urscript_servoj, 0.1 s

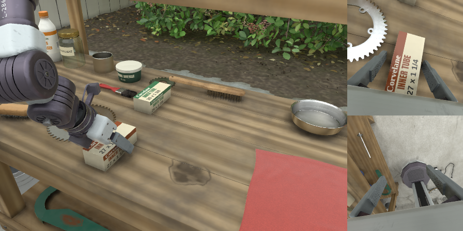R joints 141 -15 -141 83 -25 55 -161, 505 74 974, 0 0 -100, 0 -100 0, 104. L joints -40 143 18 127 -74 -2 68, 390 479 886, 0 58 -81, 100 0 1, 90. Torso joints 590. Camera 770 69 1310, -39 75 -54, 89 46 1
servoj([2.4619, -0.2690, -2.4531, 1.4523, -0.4314, 0.9554, -2.8052]) # right
rq_move(0) # right
servoj([-0.6978, 2.4964, 0.3124, 2.2206, -1.2890, -0.0351, 1.1825]) # left
rq_move(34) # left
set_torso([0.590])

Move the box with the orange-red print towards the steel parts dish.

servoj([-0.6976, 2.4960, 0.3123, 2.2199, -1.2887, -0.0338, 1.1809]) # left
rq_move(132) # left
